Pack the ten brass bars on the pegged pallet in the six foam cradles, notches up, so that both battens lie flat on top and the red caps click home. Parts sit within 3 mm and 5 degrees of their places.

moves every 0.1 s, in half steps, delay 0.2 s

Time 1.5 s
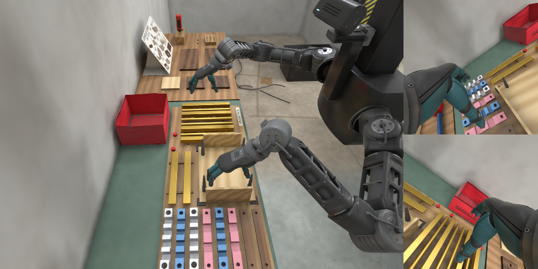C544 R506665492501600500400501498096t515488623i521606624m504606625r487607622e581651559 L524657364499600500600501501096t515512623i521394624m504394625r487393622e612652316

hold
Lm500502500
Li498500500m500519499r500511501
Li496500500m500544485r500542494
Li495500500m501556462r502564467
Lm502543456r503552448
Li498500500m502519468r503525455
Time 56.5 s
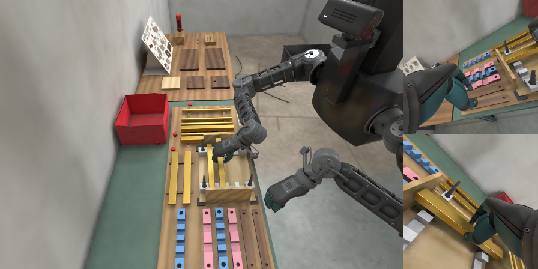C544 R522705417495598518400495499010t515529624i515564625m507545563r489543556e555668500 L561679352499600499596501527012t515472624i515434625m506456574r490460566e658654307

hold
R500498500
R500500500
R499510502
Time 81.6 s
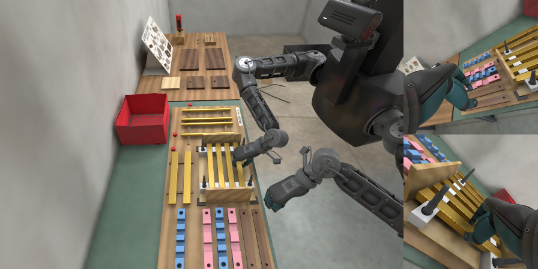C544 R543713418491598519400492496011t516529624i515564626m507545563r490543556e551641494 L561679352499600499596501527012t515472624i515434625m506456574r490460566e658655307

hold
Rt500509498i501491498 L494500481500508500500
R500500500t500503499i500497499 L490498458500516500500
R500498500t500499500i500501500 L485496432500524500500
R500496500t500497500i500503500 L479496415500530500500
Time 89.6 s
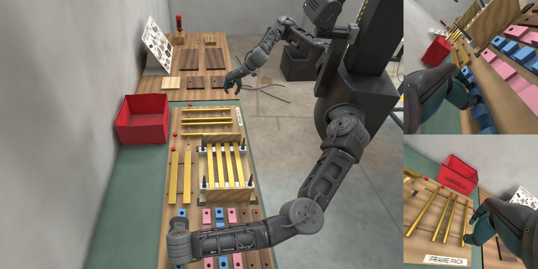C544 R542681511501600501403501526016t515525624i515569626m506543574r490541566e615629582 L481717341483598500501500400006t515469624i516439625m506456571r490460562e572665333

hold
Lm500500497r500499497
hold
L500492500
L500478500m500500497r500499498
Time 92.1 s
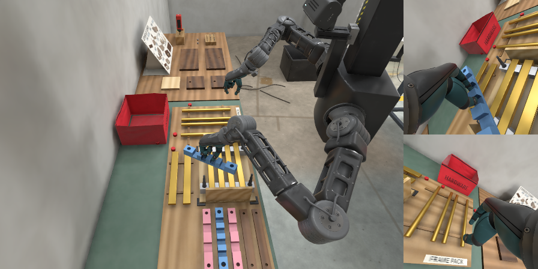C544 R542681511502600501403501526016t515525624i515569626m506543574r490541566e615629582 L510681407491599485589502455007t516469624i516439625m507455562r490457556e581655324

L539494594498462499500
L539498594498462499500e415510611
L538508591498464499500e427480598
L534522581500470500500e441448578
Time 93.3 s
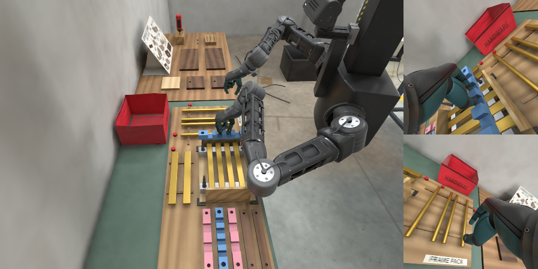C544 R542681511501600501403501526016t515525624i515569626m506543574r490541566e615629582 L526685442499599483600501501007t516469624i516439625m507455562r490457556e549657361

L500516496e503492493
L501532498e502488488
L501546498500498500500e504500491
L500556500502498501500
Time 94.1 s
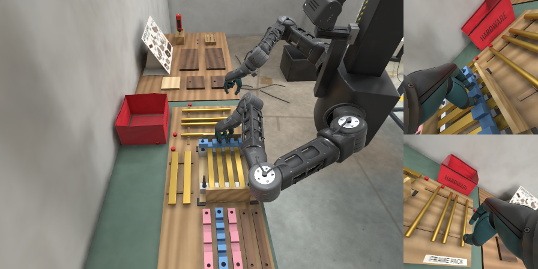C544 R542681511501600501403501526016t515525624i515569626m506543574r490541566e615629582 L526699442499599484600501502007t516469624i516439625m507455562r490457556e551659359

L500520500
L500512500
hold
hold
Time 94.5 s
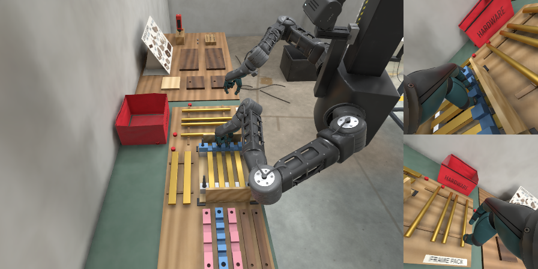C544 R542681511501600501403501526016t515525624i515569626m506543574r490541566e615629582 L526705442499599484600502502007t516469624i516439625m507455562r490457556e552662358

R504498518500492500500t500502500i500496499 L500500500t501494499i500505499
R509498540500484500500t500507499i501491498m500500498r500500498 Lt501500500i500500501
R515496561500474500500t500502500i500497500m500501500r500499500 L500500500t500502500i500498500
R517494573500468500500t500505499i501495499m500500499r500500499 L500496500t500503500i500497500
R520494578500466500500t499500500i500501500m500500501r500500501 L500484500
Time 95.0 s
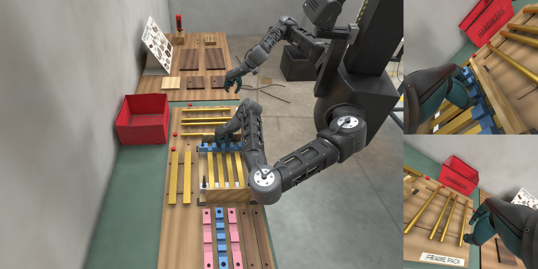C544 R543681515501600501402501520013t515527624i515566625m506543574r490541566e620630585 L526705442499599484600502502008t516469625i516438626m507455562r490457556e552662358

R519496580500466500500t499499500i499501500m500500501 L498470495500502500500
R517496579500466500500i499503501 L487454478503512499500i500499500m500500502r500502504
R517496579500466500500 L476444457503524497500m500501507r500501505e528456431
R518496577500466500500 L463446435505532498500t499500500i499499500m500501505r500501506
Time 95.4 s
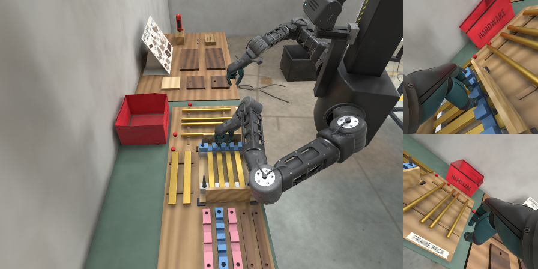C544 R547680529501600501400501499008t515530624i516563624m506543573r490540565e640635592 L526702442499599484600501501012t516472625i516436626m507455562r490457556e552661358

R518498577500466500500 L454458423505536498500m500501508r500501506
R518502577500468500500 L452472418505536498500
R517506573500472500500 L450478417505536498500m500500505r500501503
R511508551500482500500 L451480415506536496500r500500502
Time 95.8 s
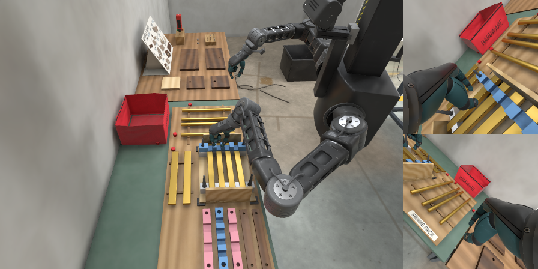C544 R551679546501600501404501474012t515528624i515566625m506544574r490541566e656638594 L520691431497599487598500483012t515472625i515434626m507456568r490459561e561653340

R505510526 L449480415506536496500m500500502r500500501
R501508509 L447482414505536498500
L449482415505536498500
L451482415505536498500
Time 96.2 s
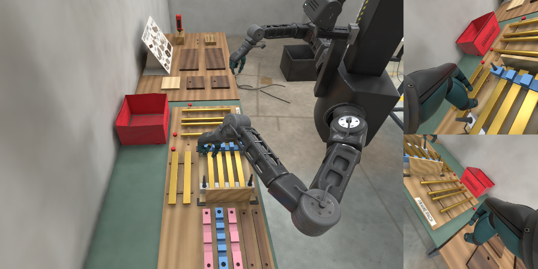C544 R554680559500600500409500458012t515528624i515566625m506544574r490541566e662640593 L509687414497600491590499457012t515472625i515434626m507456573r490460566e577647326

L449482415505536498500
L449482415505536498500
L450484417505536498500
L451488420505536498500
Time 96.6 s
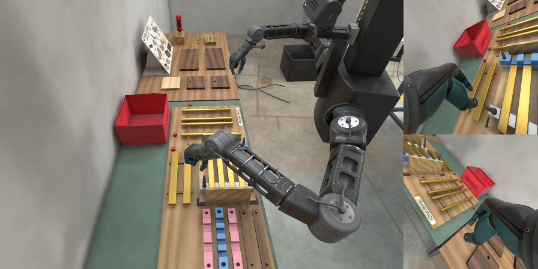C544 R554681560500600500409500458012t515528624i515566625m506544574r490541566e662640593 L496682393498600496573499432012t515472625i515434626m507457574r490460566e583645321

L454492423505532498500e470500517
L467500445503520499500e477502515
L482506470e489500507
R502500501 Le497504503
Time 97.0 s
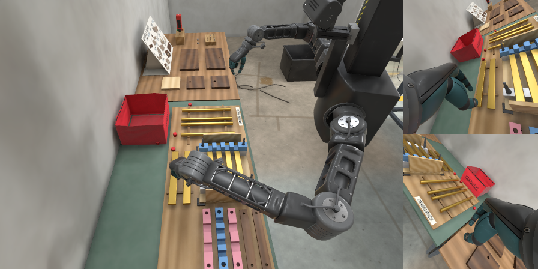C544 R554681560500600500409500458012t515528624i515566625m506544574r490541566e662640593 L486679376500600501553501415012t515472625i515434626m507457574r490460566e579645324

L499502497
hold
hold
B500500501
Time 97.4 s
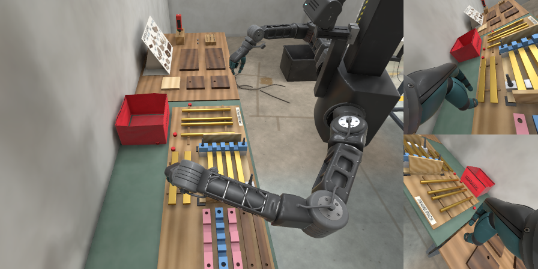C544 R554681560500600500409500458012t515528624i515566625m506544574r490541566e662640593 L483680372499600501551501414012t515472625i515434626m507457574r490460566e578646325

B500500508
B500500520
B500500535
B500500548
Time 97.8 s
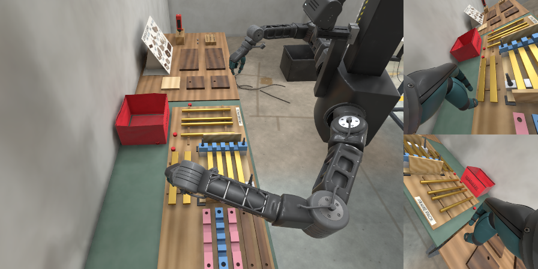C544 R553681559500600500410500457012t515528624i515566625m506544574r490541566e660640594 L484680371499600501552501414012t515472625i515434626m507457574r490460566e579646324

B500500559
B500500567
B500500572
B500500573
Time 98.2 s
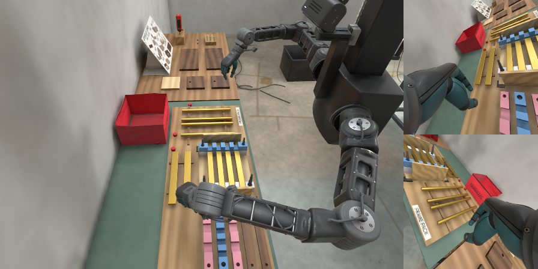C544 R539681545500600500416500445012t515528624i515566625m506544574r490541566e641640594 L496680349499600501563501422012t515472625i515434626m507457574r490460566e596646316

B500500572
B500500568
B500500561
B500500550
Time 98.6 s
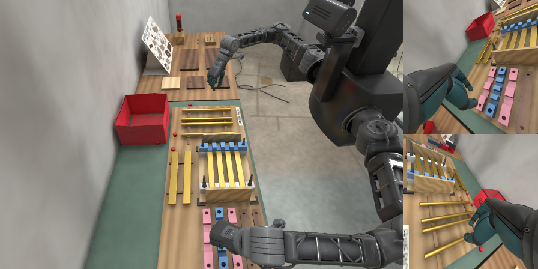C544 R521681519500600500430500428012t515528624i515566625m506544574r490541566e610640589 L522680318499600501578501438012t515472625i515434626m507457574r490460566e627646308

B500500538
B500500524
B500500510
hold
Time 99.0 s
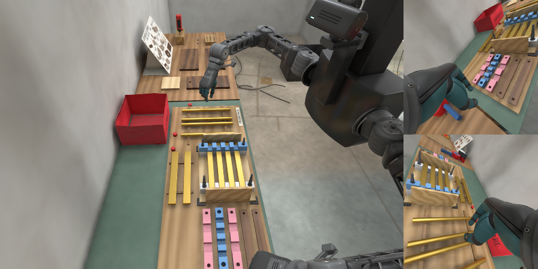C544 R512681498500600500442501418012t515528624i515566625m506544574r490541566e588640581 L544680300499600501587501451012t515472625i515434626m507457574r490460566e649646306

hold
R500514517499490504500 L490508515499510502500 B500500501
R501530532498480506500 L480518531499522504500
R499544549497474507500 L472526545496530505500
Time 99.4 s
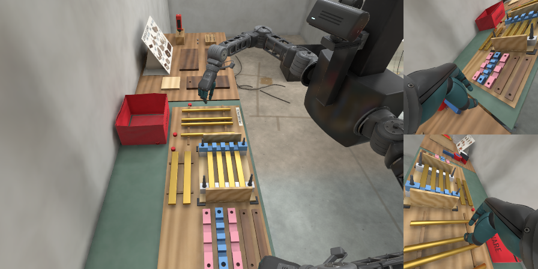C544 R511681496500600500444500417012t515528624i515566625m506544574r490541566e586640580 L546680298499600501588501452012t515472625i515434626m507457574r490460566e652646306

R498552557498468512500 L468528552496534505500
R496554561498466512500 L465528553496538505500
R497554559498466512500 L466530551498538506500
R499556559496464511500 L466530551498536506500
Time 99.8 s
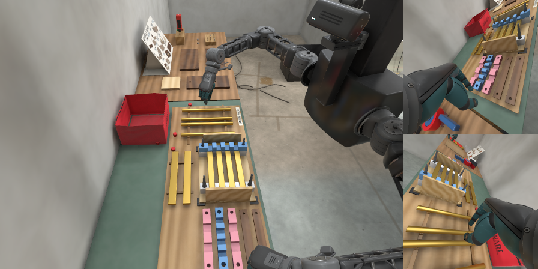C544 R511688504495600499457497410012t515528624i515566625m506544574r490541566e592641583 L542684305496600499578502438012t515472625i515434626m507457574r490460566e646649307

R499558559496464511500 L468530552496536505500
R498558557498466512500 L468528552496536505500
R498556551498470510500 L466530551496536505500e449514517
R498540533500482506500 L466530551496536505500e448510519
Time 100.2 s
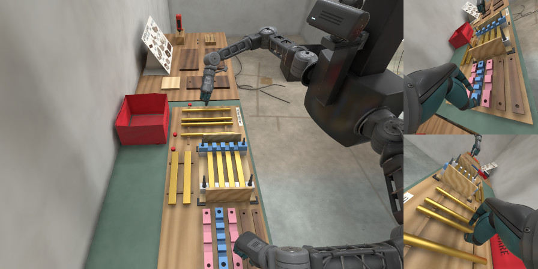C544 R510700516487599493483491402012t515528624i515566625m506544574r490541566e596643584 L535691316492600498558503419012t515472625i515434626m507457574r490460566e636653309

R498526516 L466530551496536505500
L466530551498536506500
L468532552498536506500
R500500500 L468534550496536505500
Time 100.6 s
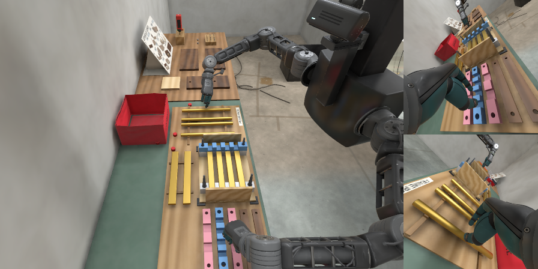C544 R510710525483598489501489401012t515528624i515566625m506544574r490541566e595643584 L526698329487599498530502405012t515472625i515434626m507457574r490460566e625656314

L470536544496532505500
L480530531497520503500
L490522515
L496510505
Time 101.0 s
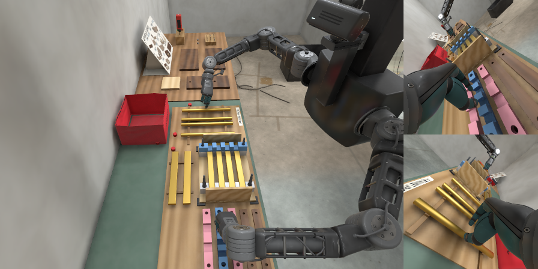C544 R510711526483598490500490401012t515528624i515566625m506544574r490541566e595643584 L519706340483599500504501400012t515472625i515434626m507457574r490460566e613660321

hold
hold
hold
hold
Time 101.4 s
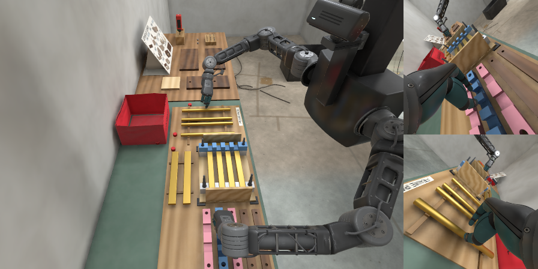C544 R510711525483598490500490401012t515528624i515566625m506544574r490541566e595643584 L518708342483598500501500400012t515472625i515434626m507457574r490460566e611661322

L501512498
L500526500502500501500
L500532500
L500530500
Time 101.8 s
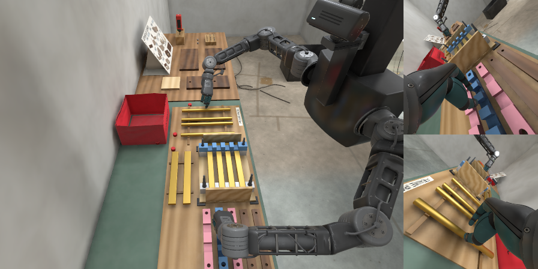C544 R510711525483598490500490401012t515528624i515566625m506544574r490541566e595643584 L518710342482598500501500400012t515472625i515434626m507457574r490460566e611661322

L500526500499500502500
L500520500
L501510498
L500502500
